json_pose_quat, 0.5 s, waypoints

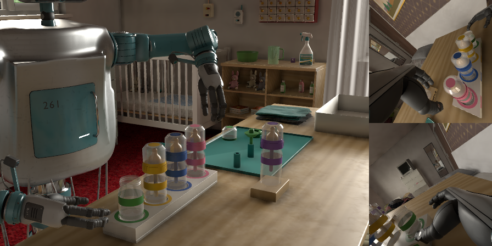R 500 -141 884, 6 96 -26, 100 -6 0, 73, tips 15 3 124, 21 91 126, 4 90 126. L 435 281 1003, 0 0 -100, -93 36 0, 49, tips 15 -15 125, 21 -78 126, 4 -79 125. Base. Camera 1260 -578 1291, -71 66 -25, 68 73 -1
{"right": {"position": [0.500, -0.141, 0.884], "rotation": [0.419, -0.578, -0.542, -0.443], "gripper": 0.073, "thumb": [0.015, 0.003, 0.124], "index": [0.021, 0.091, 0.126], "middle": [0.004, 0.090, 0.126]}, "left": {"position": [0.435, 0.281, 1.003], "rotation": [0.000, 0.564, -0.826, 0.001], "gripper": 0.049, "thumb": [0.015, -0.015, 0.125], "index": [0.021, -0.078, 0.126], "middle": [0.004, -0.079, 0.125]}, "base": [0.000, 0.000, 0.000]}

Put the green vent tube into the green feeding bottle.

{"left": {"position": [0.395, 0.468, 0.977], "rotation": [0.001, 0.565, -0.825, -0.001], "index": [0.021, -0.079, 0.126]}}
